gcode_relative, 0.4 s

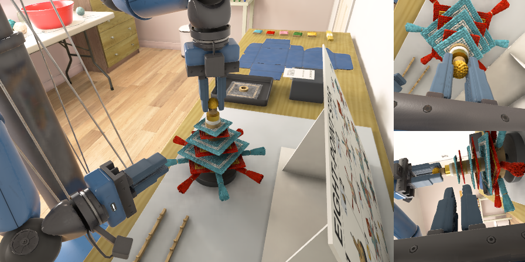R 469 -196 139, 47 88 0, 0 0 -100, 12. L 535 -55 199, 0 0 -100, 91 41 0, 21. Base. Camera 664 -502 473, -28 75 -59, 95 31 -6

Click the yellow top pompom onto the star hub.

T1 G91 G1 X-0.4 Y-0.3 Z-0.1
T2 G91 G1 X0.1 Y0.1 Z10.9 A0.0 B0.0 C0.0 S0.8
